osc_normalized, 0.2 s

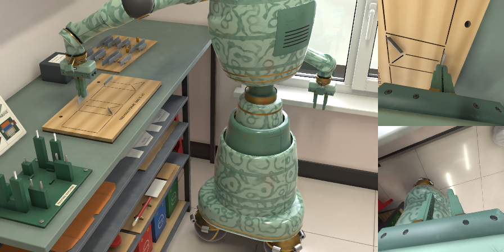R 3 -377 549, 1 1 -100, -87 -50 -1, 30. L 204 650 864, 2 -2 -100, 82 57 1, 1. Base. Camera -1242 1246 1652, 69 -50 -52, -59 -80 -2

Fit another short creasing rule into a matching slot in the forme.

[0.000, 0.000, 0.000, 0.000, 0.000, 0.000, 0.45, -0.013, 0.005, -0.013, 0.000, 0.000, 0.000, 1.00, 0.000, 0.000, 0.000]
